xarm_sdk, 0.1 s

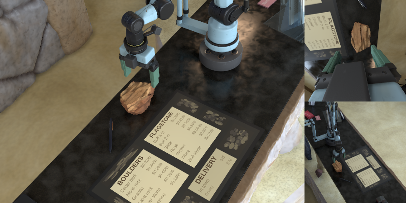R 341 -108 137, 0 1 -100, 5 -100 -1, 94. Camera 983 463 996, -50 -42 -75, -57 82 -8
arm.set_servo_cartesian([341.0, -107.8, 136.7, -179.6, 0.1, 2.6])
arm.set_gripper_position(850)

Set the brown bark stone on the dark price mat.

arm.set_servo_cartesian([343.6, -124.6, 112.7, -180.0, -0.1, 2.9])
